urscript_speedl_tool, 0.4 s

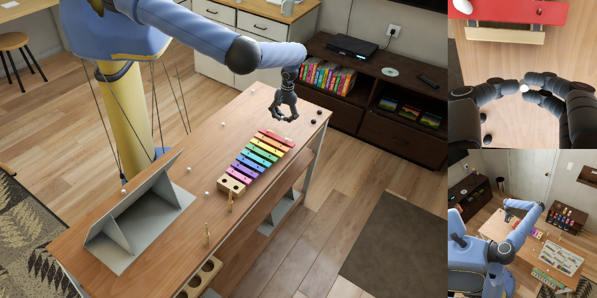R 297 1066 1312, 1 100 -1, -79 1 61, 4, tips 0 -16 159, 15 12 160, -15 11 160. Base. Camera 1131, 0 70 72, 100 -1 0

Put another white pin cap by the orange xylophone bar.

speedl(in_tool([0.204, -0.118, -0.033, 0.00, 0.00, 0.00]), a=5)
rq_move(253)
set_thumb([0.000, 0.000, 0.000])
set_index([0.000, 0.000, 0.000])
set_middle([0.000, 0.000, 0.000])
set_base([0.000, 0.000, 0.000])
